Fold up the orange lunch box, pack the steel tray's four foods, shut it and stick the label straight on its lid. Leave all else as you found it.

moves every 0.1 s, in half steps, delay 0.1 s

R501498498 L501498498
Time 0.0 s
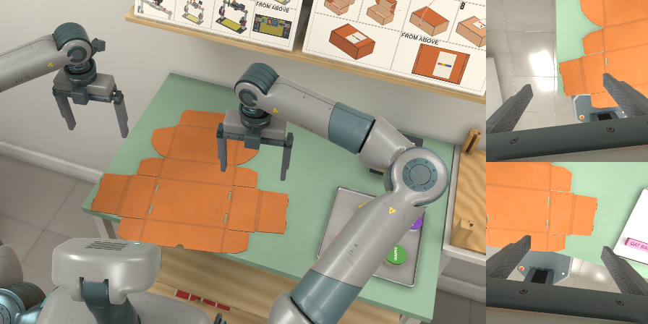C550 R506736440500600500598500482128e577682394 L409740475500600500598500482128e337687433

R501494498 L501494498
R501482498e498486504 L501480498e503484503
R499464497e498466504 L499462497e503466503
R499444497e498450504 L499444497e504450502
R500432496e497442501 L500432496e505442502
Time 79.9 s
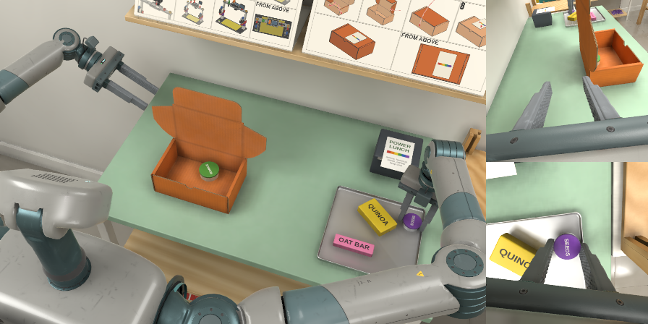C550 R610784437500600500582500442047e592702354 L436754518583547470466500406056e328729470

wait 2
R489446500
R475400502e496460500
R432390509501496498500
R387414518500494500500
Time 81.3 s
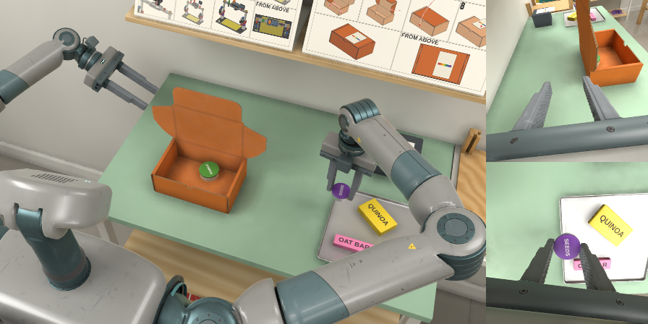C550 R559763446501600500587499450047e588689365 L436753518583547470466500406056e328729470

R328482529499490502500e451470601
R328480529499490502500e442468606
R328484529499492502500e431466612
R328488527501492503500e425470611
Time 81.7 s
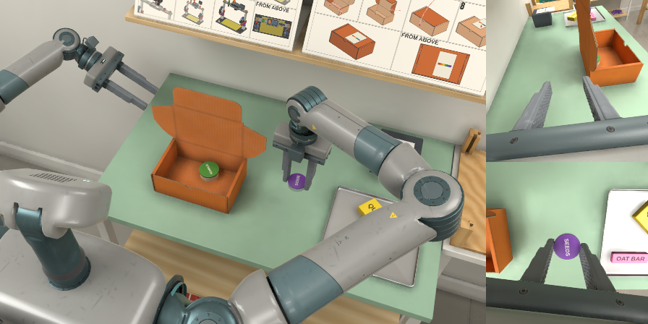C550 R531760451501600500589499455047e581683380 L436754518583547470466500406056e328729470

R328494527501490503500e415474613
R329500525501490503500
R329506525499490502500
R329508525499490502500e390492611
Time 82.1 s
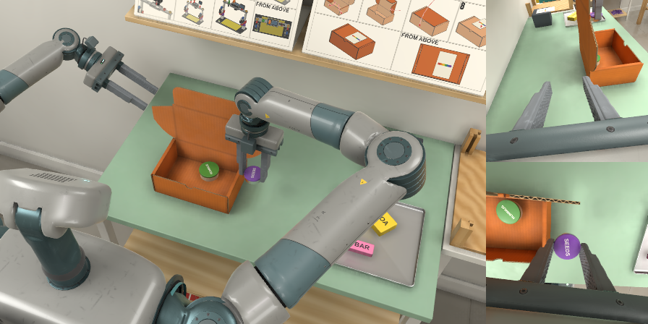C550 R503759456501600500591499459047e567678398 L436754518583547470466500406056e328729470

R329510525502490501500e383494606
R339508523502490501500e384496595
R382506514e414502567
R436502507e452504535
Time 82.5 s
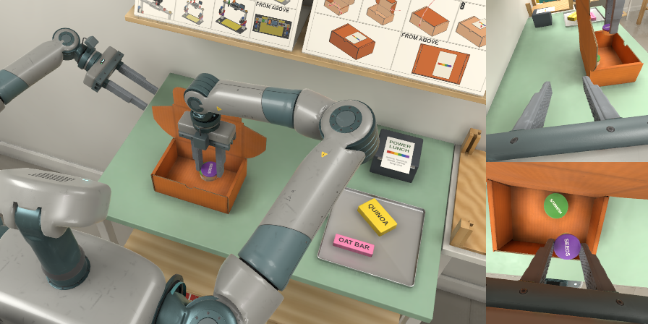C550 R476761461501600500594499465047e549676415 L435754518583547470466500406056e328729470

hold
R496498498
hold
hold
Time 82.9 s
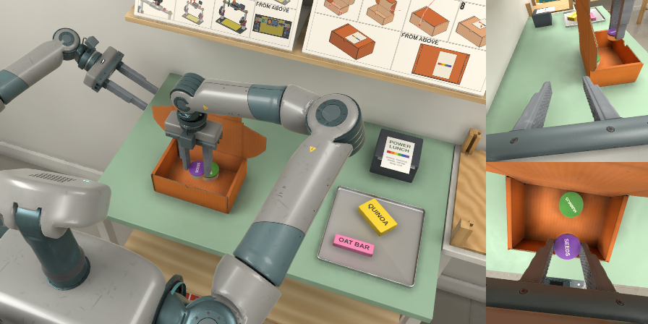C550 R471761461500600500594500465047e543676420 L436754518583547470466500406056e328729470

hold
hold
R506498496
hold
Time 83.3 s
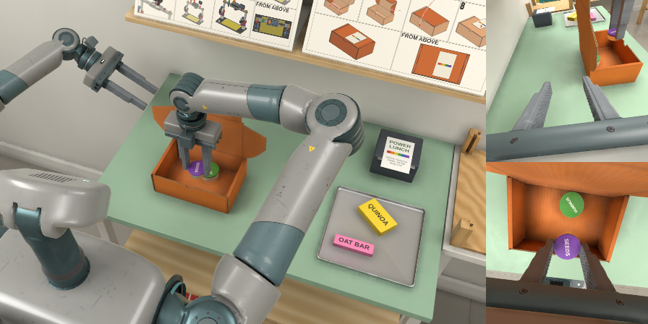C550 R471761461500600500594500466047e543676420 L435754518583547470466500406056e328729470

hold
hold
hold
R501536498
R502574496
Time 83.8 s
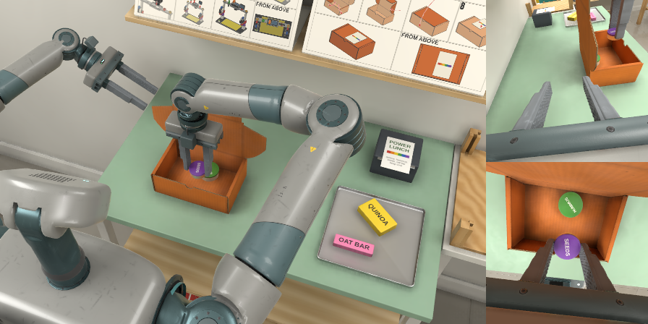C550 R471761461500600500594500465047e543676419 L435754518583547470466500406056e328729470

R502606496
R502612496e498566523
R502594496e496556520
R502570496e496540514
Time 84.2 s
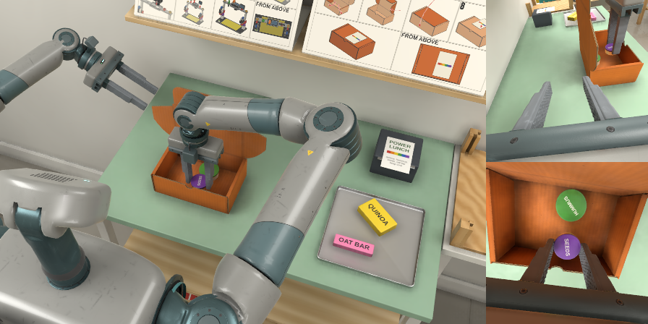C550 R471777461500600500594500465047e543685422 L436754518583547470466500406056e328729470

R501540498e499528508
R501520498500500500510e500516504
R501506498500500500509
hold
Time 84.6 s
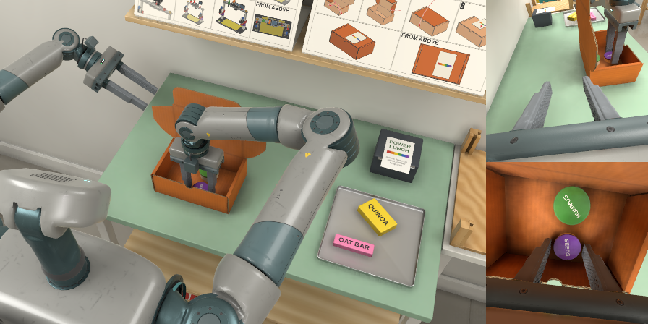C550 R471784461500600500594500466057e543690424 L436754518583547470466500406056e328729470

hold
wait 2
R501452498
R502408496
R506372496
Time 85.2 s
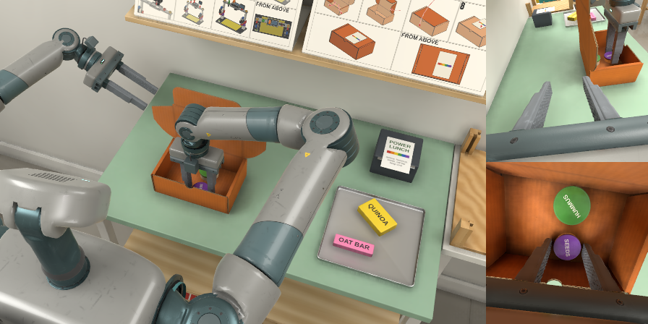C550 R471784461500600500594500466056e543689424 L436754518583547470466500406056e328729470

R518368493500504500500e515428465
R556394488500524500500e540440450
R595428483500550500500e564458434
R631464475499570502500e589480417
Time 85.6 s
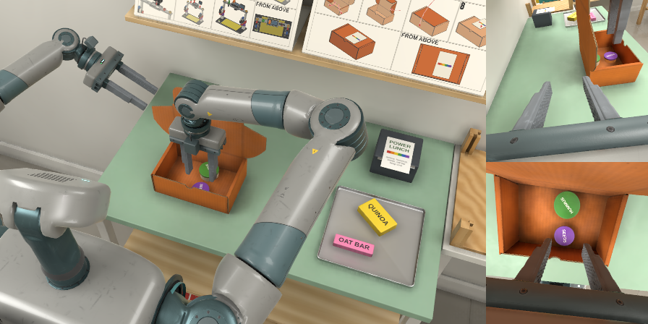C550 R474764461500600500593500462056e546677418 L435754518583547470466500406056e328729470

R654486472499580502500e599494406
R664500470500584500500e601506400
R666504471500586500522e593510399
R665510468498588499500e586516400
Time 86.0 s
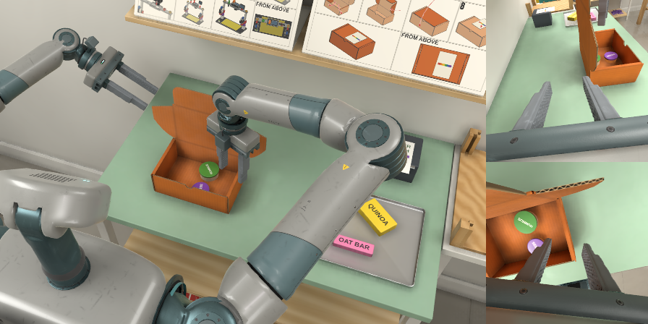C550 R497760457500600500569501428056e561675403 L436754518583547470466500406056e328729470

R665514468498590499500e577518401
R663518467499590497500e569522404
R659520467501592498500e561526407
R656522468501592498500e554528412
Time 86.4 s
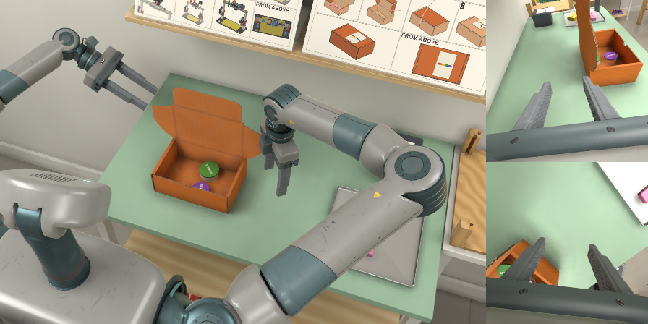C550 R524762453499600500526500403078e575677386 L436754518583547470466500406056e328729470

R656522468501592498500e547530418
R656524468498590499500e540528424
R656524468498590499500e533526429
R656524468499590497500
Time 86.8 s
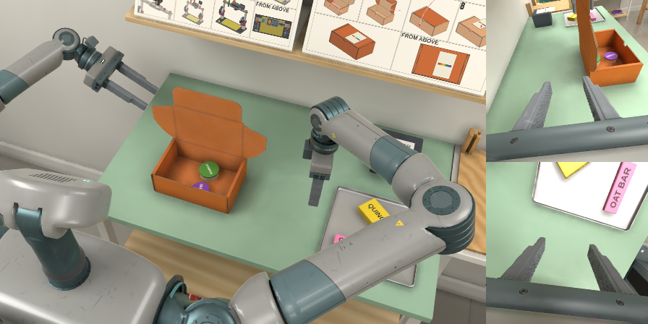C550 R549766448500600500474500403078e584682371 L436753518583547470466500406056e328729470

R656524468501592498500
R656522468501592498500
R649522470501586498500e521546457
R606516477499562497500
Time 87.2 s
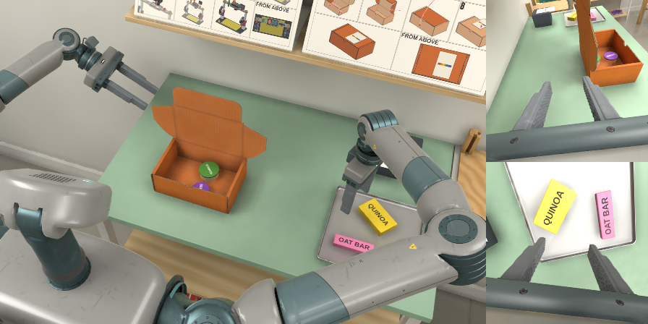C550 R575770443499600500430499429078e589687360 L436754518583547470466500406056e328729470

R558508487
hold
hold
hold
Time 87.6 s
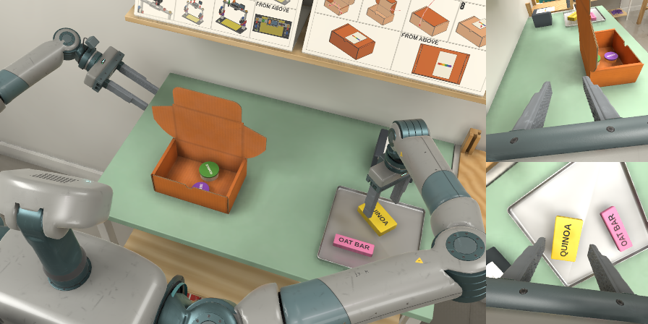C550 R588772441499600499413499450078e590691356 L436754518583547470466500406056e328729470

hold
hold
hold
R496498498
hold
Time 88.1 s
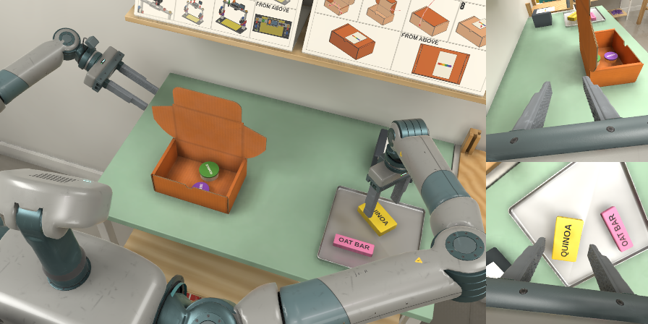C550 R589772441500600499413500450078e590691356 L436754518583547470466500406056e328729470

hold
hold
R496534498
R496568498
R497578497
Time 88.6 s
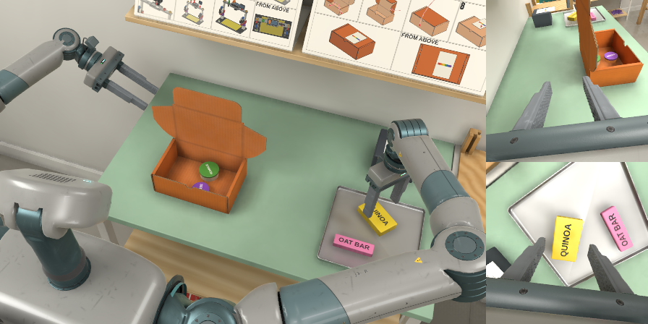C550 R588773441500600500413500450078e591692357 L436753518583547470466500406056e328729470

R499562497
R499536497
hold
hold
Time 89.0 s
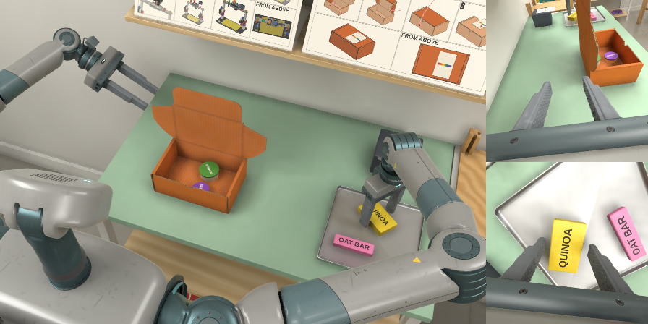C550 R588784441500600499413500450078e591696358 L436754518583547470466500406056e328729470

R498500499
hold
R498500499502500501472
hold
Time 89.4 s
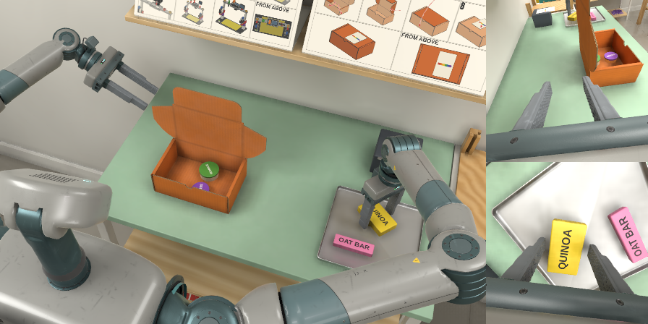C550 R588785441500600499413500450078e591696358 L436754518583547470466500406056e328729470

R499498497
hold
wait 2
R494446499
R482398501500496500500e493458501
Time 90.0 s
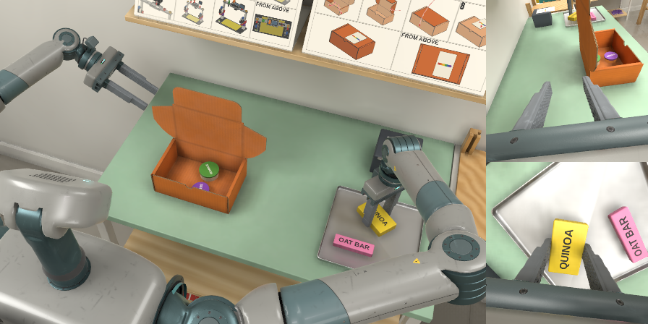C550 R588785441500600500413500450055e591697358 L436754518583547470466500406056e328729470

R448384508500474500500e489450510
R413406514498448499500e485452524
R379440521498428499500
R360460525500416500500
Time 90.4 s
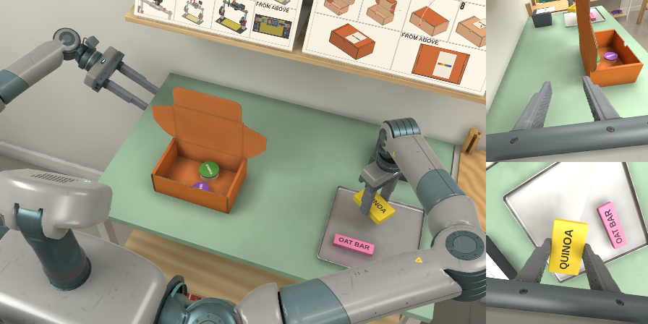C550 R582770442500600500420500440055e590690357 L436753518583547470466500406056e328729470

R349472525500410500500
R344476525499408502500e469472574
R342478526499408502500
R342478526499410502500
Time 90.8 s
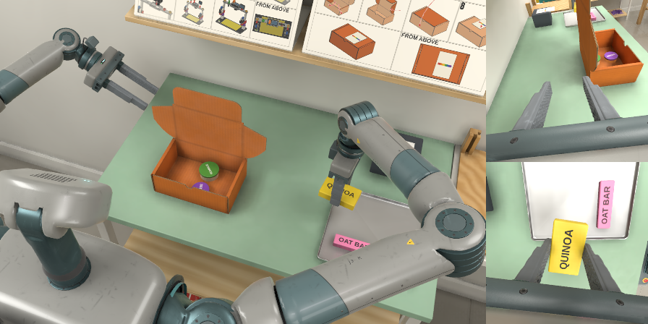C550 R558765446501600500457500410055e587686366 L436754518583547470466500406056e328729470

R342478526499410502500
R342480526499410502500e446476598
R343482529499410502500e440478600
R341486533502412501500e432482605
